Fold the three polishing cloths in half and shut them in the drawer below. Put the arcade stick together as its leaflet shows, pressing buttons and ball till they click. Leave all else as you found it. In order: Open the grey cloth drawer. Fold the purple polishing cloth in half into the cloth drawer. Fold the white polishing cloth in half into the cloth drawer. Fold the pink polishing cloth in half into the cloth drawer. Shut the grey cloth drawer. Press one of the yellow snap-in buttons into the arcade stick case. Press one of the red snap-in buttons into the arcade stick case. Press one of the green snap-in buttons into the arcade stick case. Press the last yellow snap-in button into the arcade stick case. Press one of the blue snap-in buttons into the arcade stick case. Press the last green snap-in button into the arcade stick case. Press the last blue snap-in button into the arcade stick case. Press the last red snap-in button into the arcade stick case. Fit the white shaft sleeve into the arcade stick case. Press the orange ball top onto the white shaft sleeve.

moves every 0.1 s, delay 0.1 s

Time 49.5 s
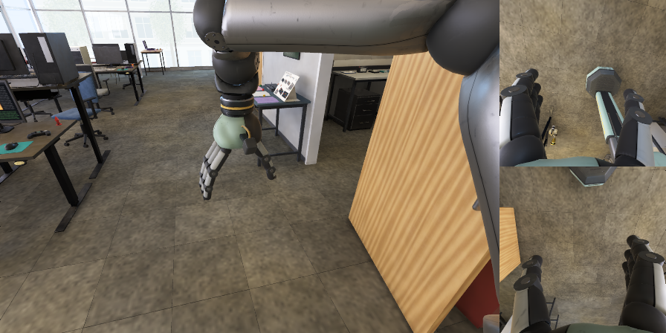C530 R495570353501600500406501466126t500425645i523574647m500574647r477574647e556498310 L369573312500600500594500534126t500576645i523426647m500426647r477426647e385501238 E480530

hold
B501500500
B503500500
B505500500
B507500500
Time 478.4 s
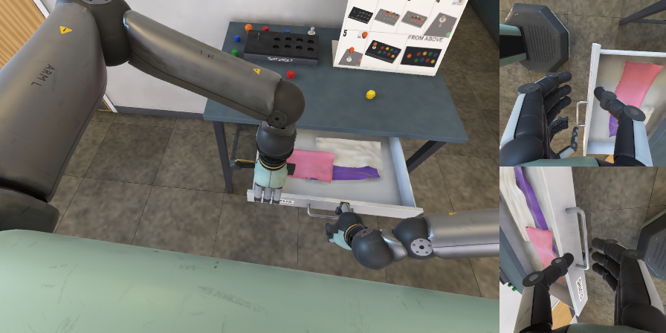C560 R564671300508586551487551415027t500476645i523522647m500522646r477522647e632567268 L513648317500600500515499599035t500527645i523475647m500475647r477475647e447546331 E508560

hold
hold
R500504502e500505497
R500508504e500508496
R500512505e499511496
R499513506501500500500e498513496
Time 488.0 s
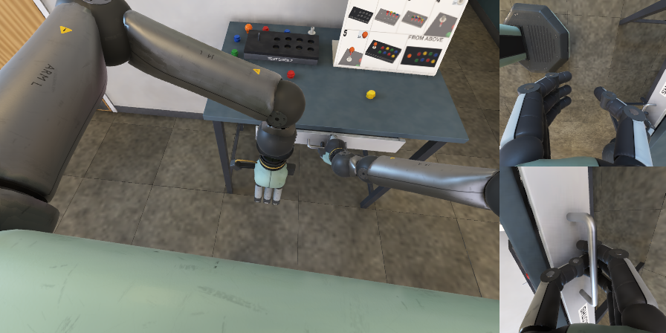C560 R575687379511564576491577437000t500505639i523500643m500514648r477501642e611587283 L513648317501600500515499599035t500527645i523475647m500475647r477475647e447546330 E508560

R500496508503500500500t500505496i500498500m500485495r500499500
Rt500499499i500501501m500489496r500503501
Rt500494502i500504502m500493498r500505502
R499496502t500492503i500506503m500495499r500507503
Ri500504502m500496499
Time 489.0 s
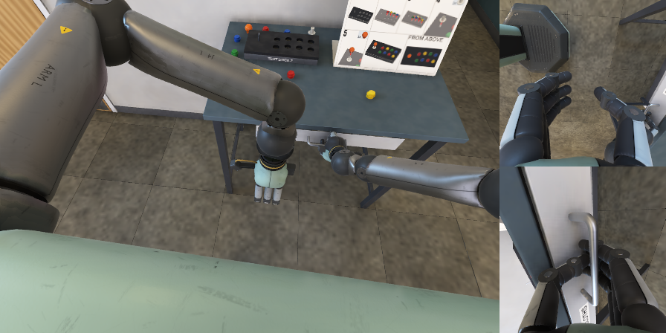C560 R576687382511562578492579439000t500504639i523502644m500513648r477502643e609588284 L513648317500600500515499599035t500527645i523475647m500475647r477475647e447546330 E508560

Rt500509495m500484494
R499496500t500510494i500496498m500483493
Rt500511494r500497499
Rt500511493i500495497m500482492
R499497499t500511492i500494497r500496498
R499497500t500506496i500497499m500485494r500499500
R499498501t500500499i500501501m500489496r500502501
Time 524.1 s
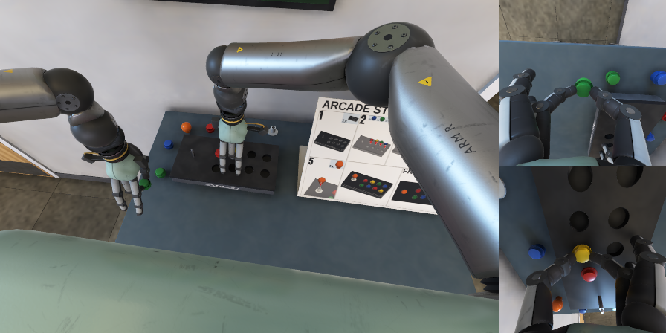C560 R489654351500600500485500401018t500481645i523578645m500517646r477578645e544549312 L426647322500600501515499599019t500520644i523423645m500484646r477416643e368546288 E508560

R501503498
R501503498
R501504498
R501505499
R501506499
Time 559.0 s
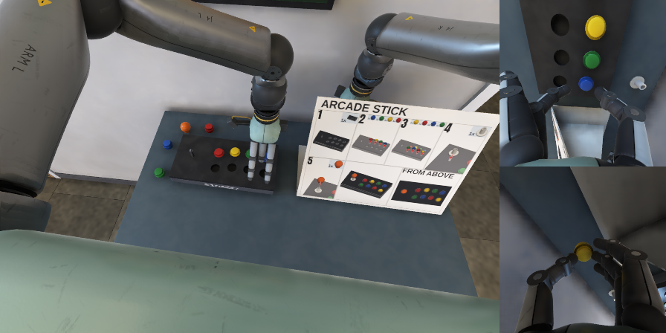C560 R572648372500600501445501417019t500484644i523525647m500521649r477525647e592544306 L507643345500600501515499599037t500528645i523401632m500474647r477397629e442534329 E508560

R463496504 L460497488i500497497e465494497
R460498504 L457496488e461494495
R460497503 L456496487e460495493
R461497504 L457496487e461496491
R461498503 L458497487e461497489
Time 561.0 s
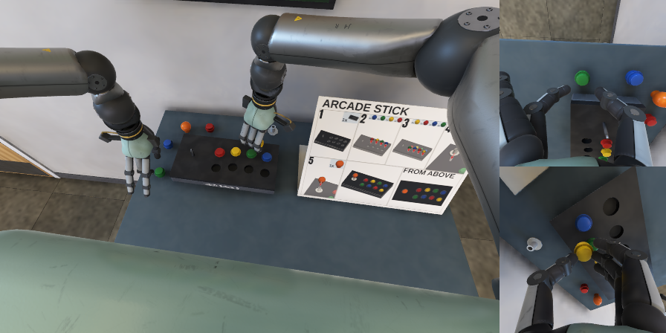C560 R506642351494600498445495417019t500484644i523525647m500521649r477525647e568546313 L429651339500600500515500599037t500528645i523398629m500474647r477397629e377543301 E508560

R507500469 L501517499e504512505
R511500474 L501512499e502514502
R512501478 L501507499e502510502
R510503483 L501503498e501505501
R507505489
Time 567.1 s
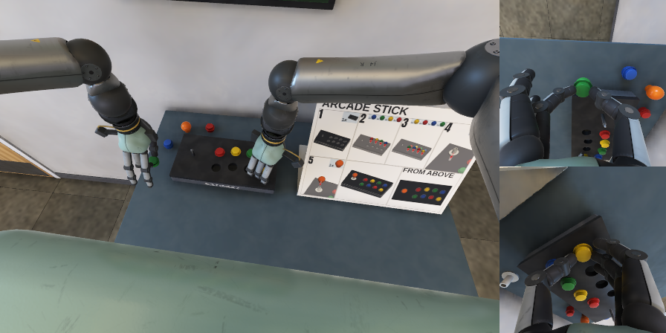C560 R511654334491600496445492417019t500482643i523525647m500519649r477525647e580553311 L429644340500600501515499599018t500519644i523422645m500483646r477422645e375544300 E508560

R502502500
R502500500
R502499499
R502499499t500498501m500494498
R501499499m500494498
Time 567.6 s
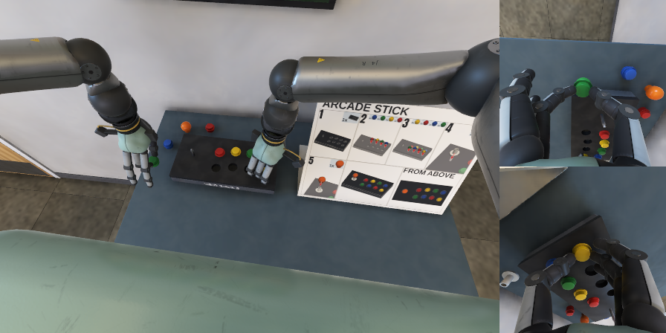C560 R511653333491600495445491417021t500479645i523525647m500518649r477525647e581553311 L429644340500600501515499599018t500519644i523422645m500483646r477422645e375544299 E508560

R501499499m500494498
Rt500501500
Rt500501500
hold
Rm500497499
Rt500500499m500499500
R501498499t500499500m500501500
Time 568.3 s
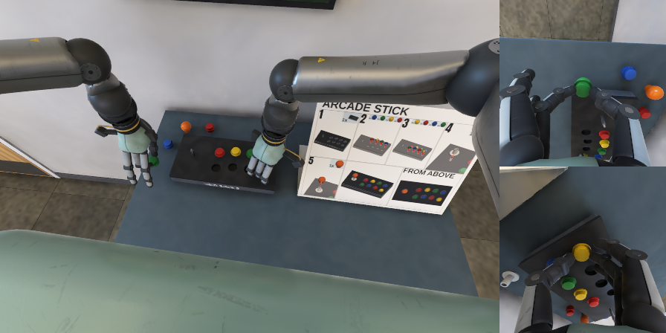C560 R511653333491600495445491417021t500479645i523525647m500517648r477525647e581553310 L429644340500600501515499599018t500519644i523422645m500483646r477422645e375544299 E508560

R501495499m500501500
R501494499t500498500
R501496499501499499500t500498500i500505501m500502499r500505501
R500498498502498498500t500495500i500538502m500506499r500538502
R500499498501497498500t500492500i500555497m500508499r500555497
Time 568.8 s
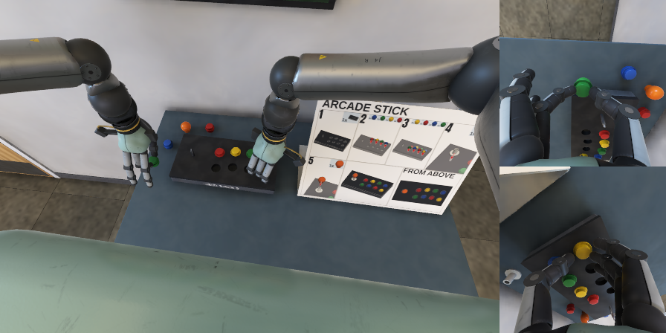C560 R512651333492600496445492417024t500477645i523525647m500519648r477525647e581552310 L429644339500600501515499599018t500519644i523422645m500483646r477422645e375544299 E508560

R500499498501498498500i500555490m500507499r500555490
R500499498501498498500t500496500i500539485r500539485
R501499498502498498500t500500499i500524487r500524487
R501499498502498498500t500501500i500513491r500513491
R501499498i500509493r500509493
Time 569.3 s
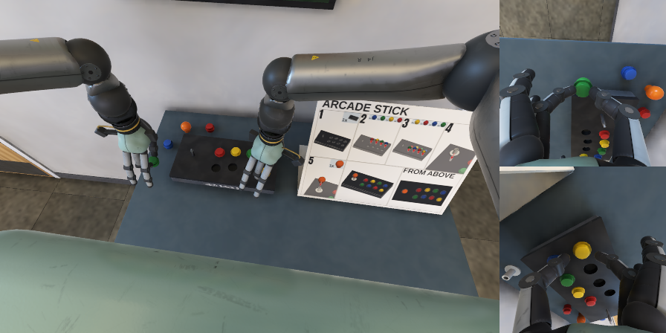C560 R511651333496600499449497414038t500471645i523595635m500527647r477595635e578550311 L429644339500600501515499599018t500519644i523422645m500483646r477422645e375544299 E508560

R501499498501498498500t500501500i500506495r500506495
R501499498501498498500
R500499498501498498500
hold
hold
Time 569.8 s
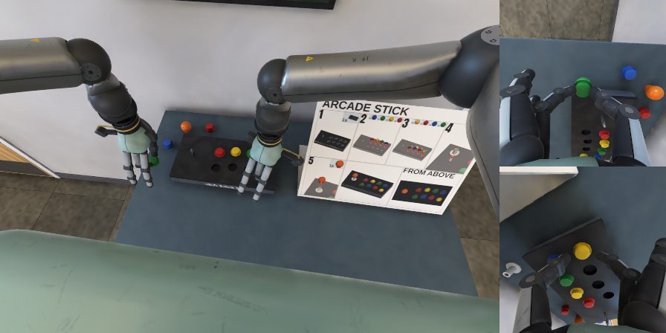C560 R511651333500600500452500412038t500471645i523602629m500527647r477603629e576550312 L429644339500600501515499599018t500519644i523422645m500483646r477422645e375544299 E508560

hold
hold
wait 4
R501502499
R501505499
R501505499
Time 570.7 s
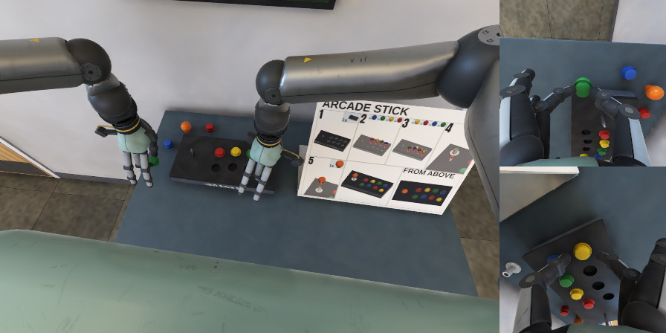C560 R512652333500600500452500412038t500472645i523602629m500527647r477603629e576550312 L429644339500600501515499599018t500519644i523422645m500483646r477422645e375544299 E508560

R501504499
R500503499
R500502499
hold
hold
Rt500503500m500497500
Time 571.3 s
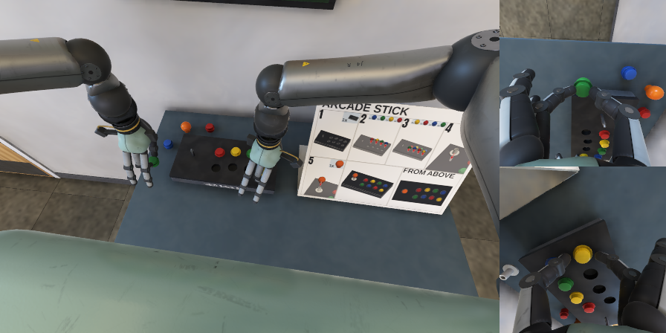C560 R512654333500600500452500412037t500472645i523602629m500527647r477603629e575551312 L429644340500600501515499599018t500519644i523422645m500483646r477422645e375544299 E508560

Rt500505500m500495500
hold
Rt500505500m500495500
Rt500505500m500495500
Rt500505500m500495500
Rt500505500m500499500
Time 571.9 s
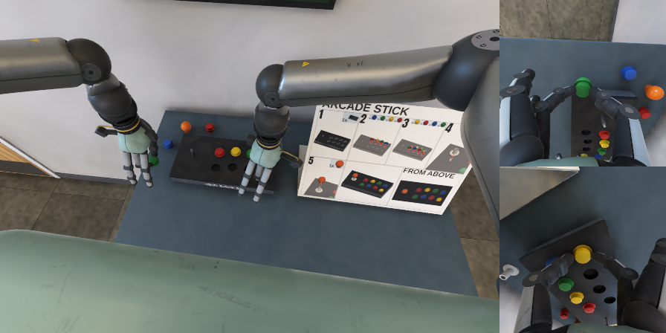C560 R512654333500600500452500412026t500477645i523602629m500521647r477603629e575551312 L429644339500600501515499599018t500519644i523422645m500483646r477422645e375544299 E508560

Rt500501500m500499500
Rt500504498i500499501m500492497r500499501
Rt500505498i500497503m500490497r500497502
Ri500496503r500496503
Ri500496503r500496503
Ri500497502r500494505
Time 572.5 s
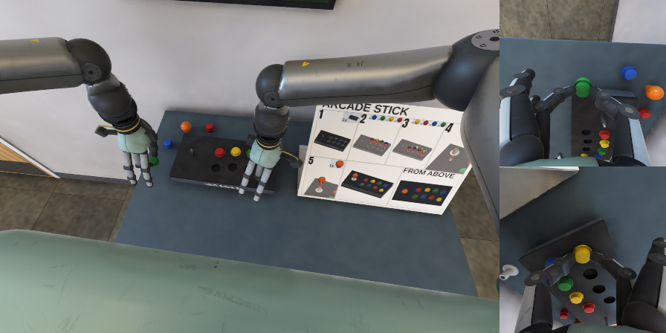C560 R511653333500600500452500412020t500480644i523599632m500517646r477599632e575551312 L429644340500600501515499599018t500519644i523422645m500483646r477422645e375544299 E508560

Ri500495504r500495504
Ri500495504r500495504
hold
hold
R501501499
R501503499
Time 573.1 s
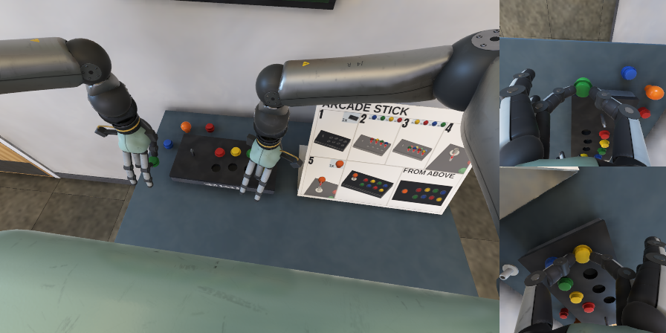C560 R511653333500600500452500412020t500480644i523593637m500517646r477593637e575551312 L429644340500600501515499599018t500519644i523422645m500483646r477422645e375544299 E508560

R501504499
R502504499
R502505499
R502506499
R501507499
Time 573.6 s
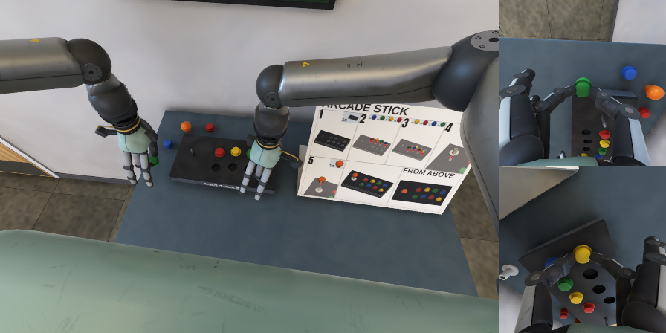C560 R511654333500600500452500412020t500480644i523593637m500518646r477592637e575552312 L429644340500600501515499599018t500519644i523422645m500483646r477422645e375544299 E508560

R501508499
hold
hold
R502505499
R502503498
R501501498
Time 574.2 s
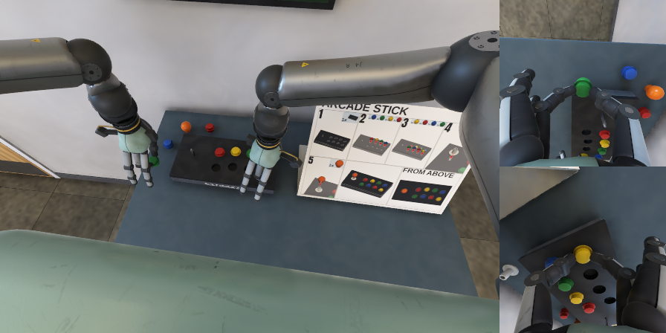C560 R511654333500600500452500412020t500481644i523593637m500518645r477592637e575552312 L429644340500600501515499599018t500519644i523422645m500483646r477422645e375544300 E508560

R501499499
R501499499
R502498499
hold
R501499499t500505499i500499501m500492498
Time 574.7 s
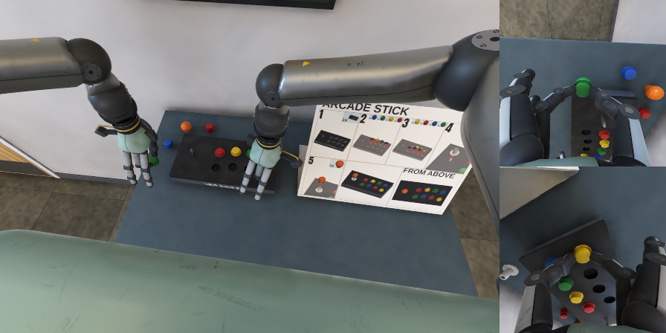C560 R512653333500600500452500412019t500480644i523593637m500518646r477592637e575551312 L429644340500600501515499599018t500519644i523422645m500483646r477422645e375544299 E508560

Rt500506498i500498501m500490497r500499501
Rt500507498m500489496r500498501
Rt500508498i500498501m500487496
R501498499t500509497i500496503m500486495
R501496499t500509497i500494503m500484494r500496502
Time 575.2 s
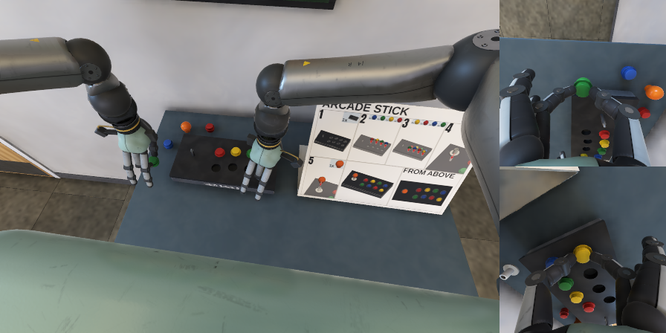C560 R512653333500600500452500412018t500481644i523590639m500518646r477590639e575551312 L429644339500600501515499599018t500519644i523422645m500483646r477422645e375544299 E508560

R501495499t500510496i500495503m500482493r500494504
R501494499t500511496i500496502m500481493r500493504
R501494499t500512496i500495503m500481492r500494503e498494501
R501494499
R500494499i500496502r500496502
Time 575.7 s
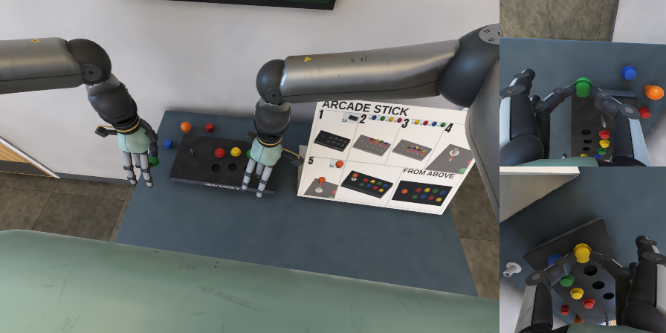C560 R512651333500600500452500412018t500481644i523583643m500517646r477582643e576550312 L429644339500600501515499599018t500519644i523422645m500483646r477422645e375544299 E508560

R500495499
Ri500498501r500497502
hold
hold
R501501499499500501500
R501502499497500502500
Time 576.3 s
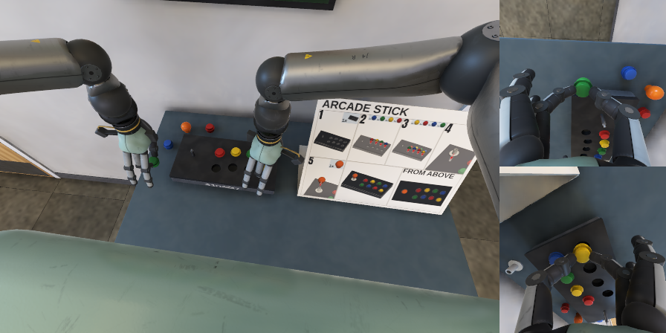C560 R511650333500600500452500412018t500481644i523579645m500517646r477578645e576549312 L429645339500600501515499599018t500519644i523422645m500483646r477422645e375544299 E508560

R501503499
R501503499
R500503498
R500502499
R501503499
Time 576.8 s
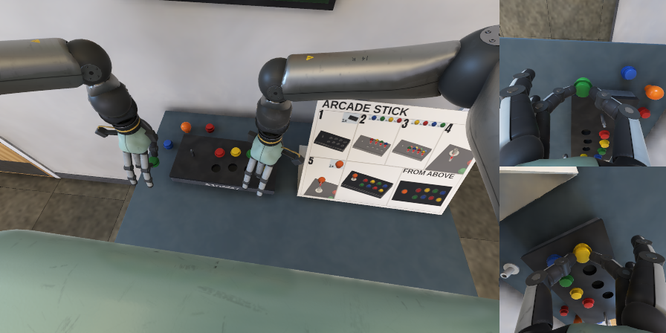C560 R511651333498600497452497412018t500481644i523579645m500517646r477578645e576550312 L429645339500600501515499599018t500519644i523422645m500483646r477422645e375544299 E508560

R501503499
R501503499
R501503499
R501504499
R501503499
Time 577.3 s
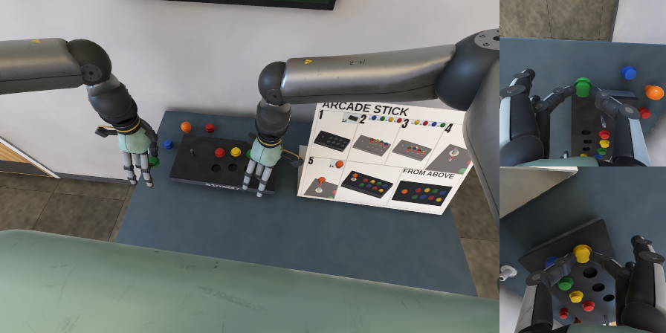C560 R511654333498600497452497412018t500481644i523579645m500517646r477578645e576551312 L429645339500600501515499599018t500519644i523422645m500483646r477422645e375544299 E508560

R501503499
R501505499
R501506499
R501507498
R501507498
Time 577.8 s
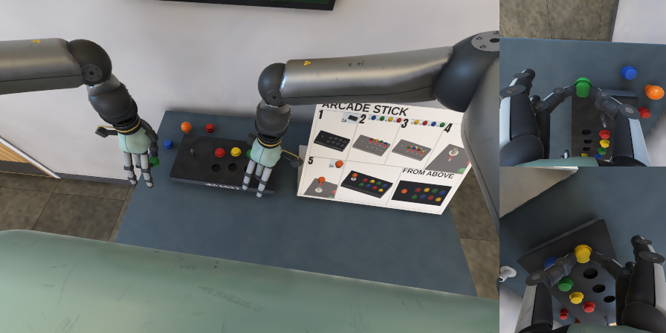C560 R511654333498600498452497412018t500482644i523579645m500518646r477578645e575552312 L429645340500600501515499599018t500519644i523422645m500483646r477422645e375544300 E508560

R501508498
hold
R501508498
hold
hold
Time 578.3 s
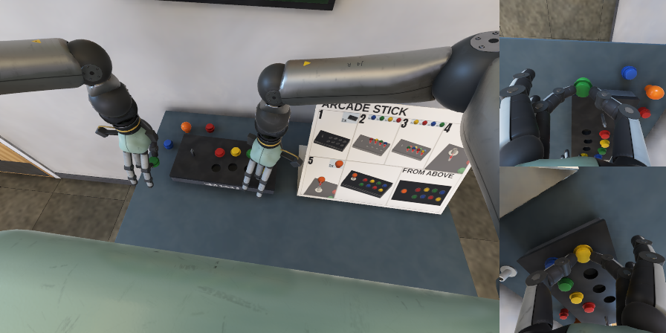C560 R511654334498600498452497412018t500482644i523579645m500518646r477578645e575552312 L429645340500600501515499599018t500519644i523422645m500483646r477422645e375544300 E508560

R501506498
R501503498
R501501498
R501500498
R501499498
R501498498
hold
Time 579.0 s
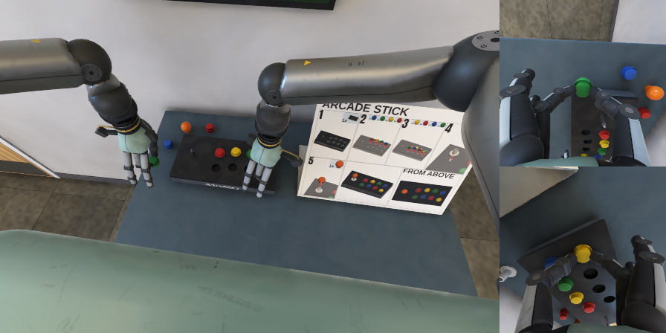C560 R511654333498600497452497412018t500482644i523579645m500518646r477578645e576552312 L429645339500600501515499599018t500519644i523422645m500483646r477422645e375544299 E508560

hold
Rt500506498m500490497
Rt500501500m500500501
Rt500499500m500501500
hold
Rt500499499m500501499
hold
Rt500495500i500502499m500505500r500502499
Rt500492500i500512493m500506500r500513493
Ri500517490m500506500r500514492
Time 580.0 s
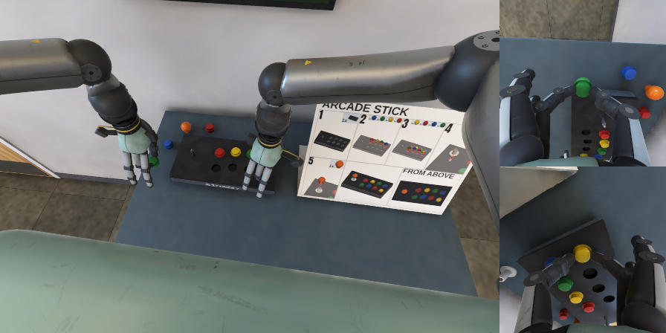C560 R511654333498600497452497412024t500478644i523579645m500521646r477579645e576552312 L429645339500600501515499599018t500519644i523422645m500483646r477422645e375544299 E508560

Rt500496500i500517489r500513492
Ri500511492r500510493
Ri500506495r500509493
Rr500507494
Ri500504496
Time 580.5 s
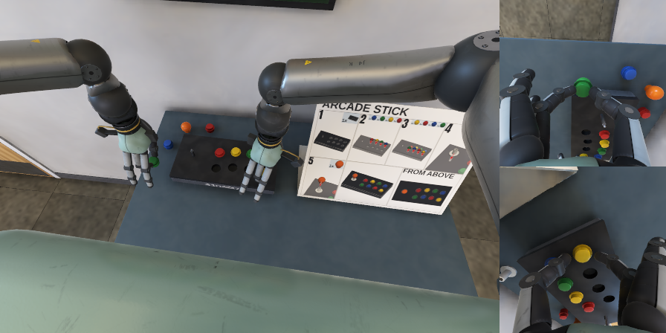C560 R511654333498600497452497412036t500472645i523598634m500526646r477597634e576551312 L429645339500600501515499599018t500519644i523422645m500483646r477422645e375544299 E508560

R501497499i500504496r500504496
R501493499
R501488499
R501484498e500486500
R503483495e501478500 L503499499
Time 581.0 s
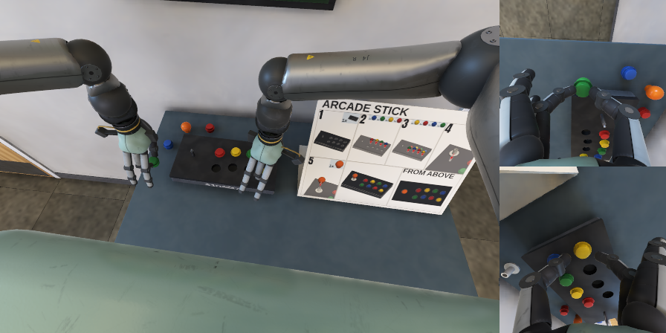C560 R512650333498600497452497412036t500472645i523598633m500526646r477598633e576550311 L429645339500600501515499599018t500519644i523422645m500483646r477422645e375544299 E508560

R506483490e503481498 L507499498
R511485483e512487497 L511499497e507498507
R516489474501500499500 L514498497
R520490470 L519497497
R523490466501500499500 L522499496
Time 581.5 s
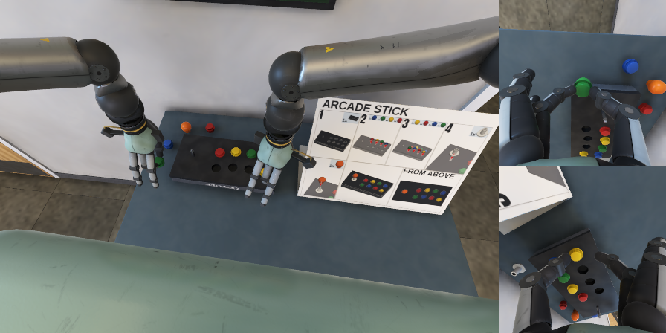C560 R517642324499600499452498412036t500472645i523598633m500526646r477598633e582541310 L435644339500600501515499599018t500519644i523422645m500483646r477422645e377543301 E508560

R526490467501500500500 L524498496
R530493470501500500500 L526498495
R535495475 L530499495
R539496480e534494481 L534498495t500489496m500519492
R541498483 L536498496
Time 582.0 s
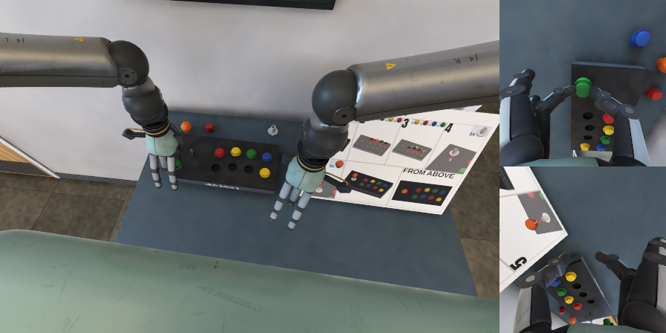C560 R535638308499600501452500412036t500472645i523598633m500526646r477598633e602537301 L451644337500600501515499599019t500519644i523422645m500483646r477422645e388543312 E508560

R539499484 L535499498
R536499485 L533500500
R531498487500500499500 L529500502e527497516
R527498488 L526500503e527498514
R523499490 L522499503
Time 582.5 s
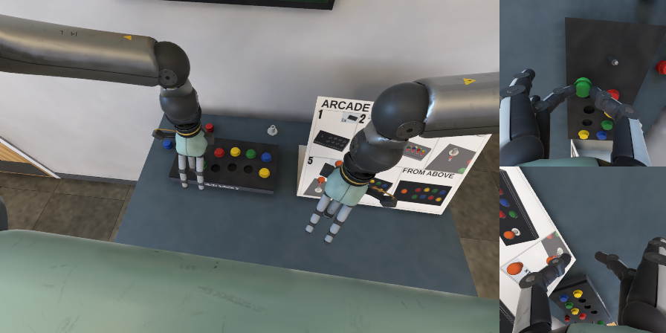C560 R552638301500600500452500412036t500472645i523598633m500526646r477598633e617537290 L466644337500600501515499599019t500519644i523422645m500483646r477422645e400543320 E508560

R519499492 L518500502
R514499493 L514501501
R509499495 L510503500
L504505500
R500499499 L500504500
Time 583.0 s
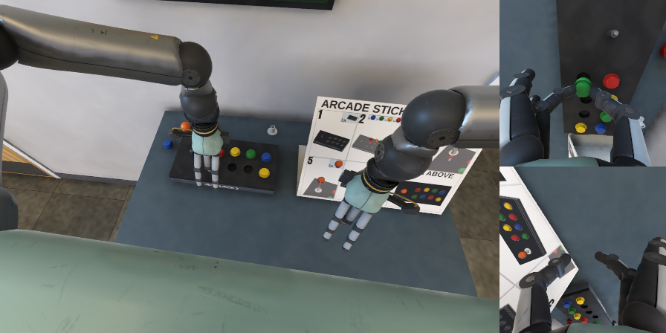C560 R560638298500600500452500412036t500472645i523598633m500526646r477598633e625538281 L475646338500600501515499599019t500519644i523422645m500483646r477422645e409544324 E508560

hold
L499500499
hold
hold
hold
hold
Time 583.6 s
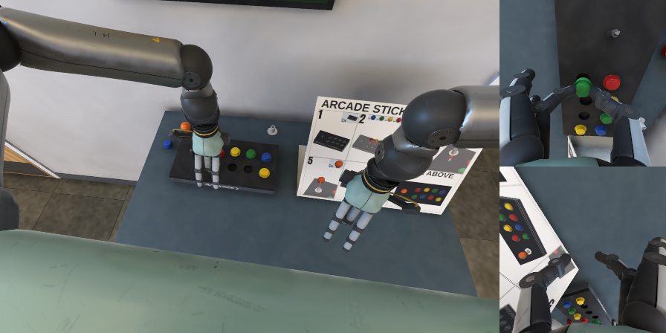C560 R560638298500600500452500412036t500472645i523598633m500526646r477598633e625538281 L475646338501600501515499599019t500519644i523422645m500483646r477422645e409545324 E508560

R499499500 L499499498
hold
L499499499
R499500499
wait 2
L499501500498500499500
L499504501497500498500
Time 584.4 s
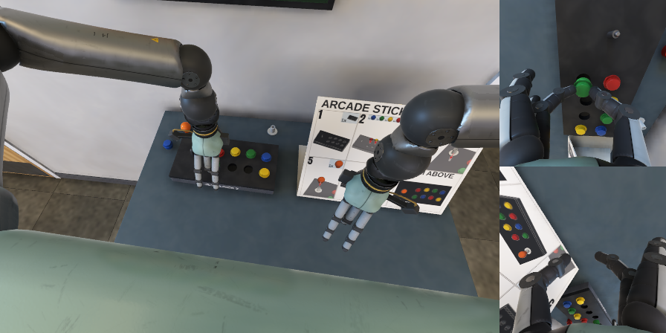C560 R560638298500600500452500412036t500472645i523598633m500526646r477598633e625538281 L474646338501600500515500599019t500519644i523422645m500483646r477422645e408545324 E508560

L499505500498500498500
L499505499499500499500
L499504499
L500503499
L500502499
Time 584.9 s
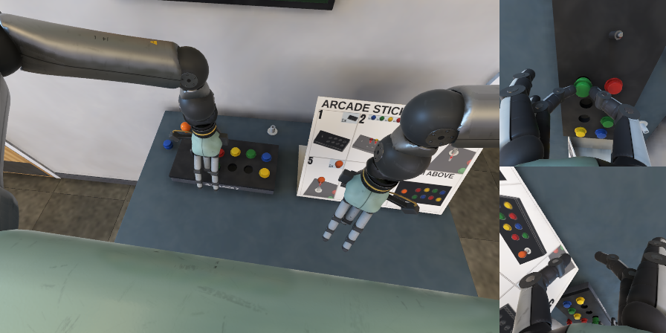C560 R560638298500600500452500412036t500472645i523598633m500526646r477598633e625538281 L474649338503600497515502599019t500519644i523422645m500483646r477422645e408547324 E508560

R500499499 L500502499
L500502499
L500502499
L500502499
L500502499
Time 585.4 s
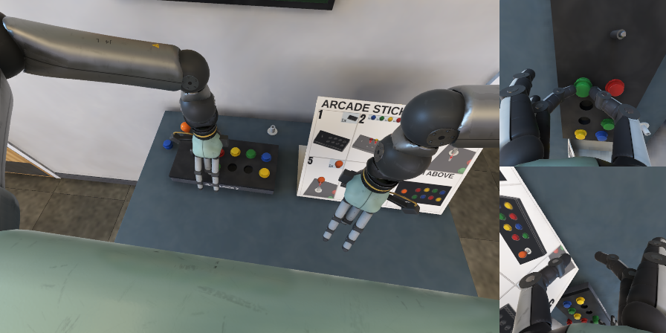C560 R560638298500600500452500412036t500472645i523598633m500526646r477598633e625538281 L474650338503600497515502599019t500519644i523422645m500483646r477422645e408547324 E508560

L499503499
L499503499
L499503499
L500503499
L500503499
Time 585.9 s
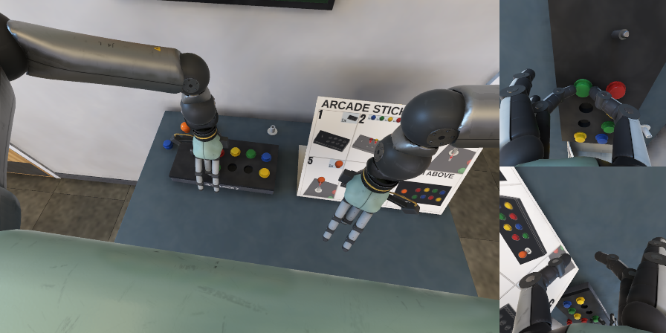C560 R560638298500600500452500412036t500472645i523598633m500526646r477598633e625538281 L474653338503600497515502599019t500519644i523422645m500483646r477422645e408549324 E508560

L499503499
L499504499
L499505499
L499506499
L499507498
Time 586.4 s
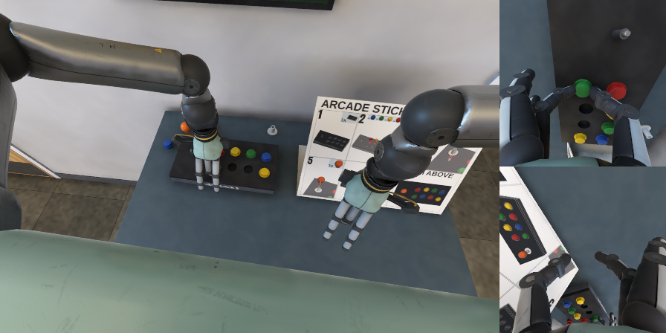C560 R560638298500600500452500412036t500472645i523598633m500526646r477598633e625538282 L474653339503600498515502599018t500518644i523422645m500482646r477422645e408549324 E508560

hold
hold
L499504498
L499502498
L499501498
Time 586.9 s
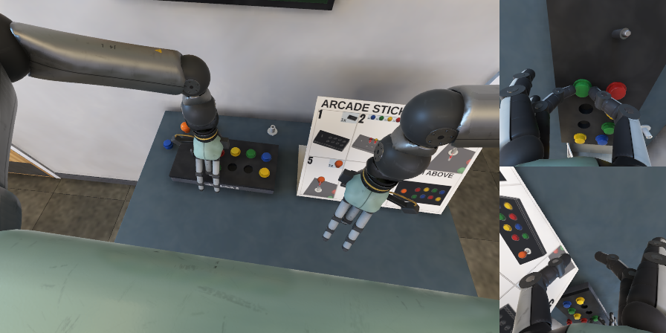C560 R560638298500600500452500412036t500472645i523598633m500526646r477598633e625538282 L474653339503600498515502599018t500518644i523422645m500482646r477422645e408549324 E508560

L499499498
L499498498
L499497499
hold
Lt500488496m500518493
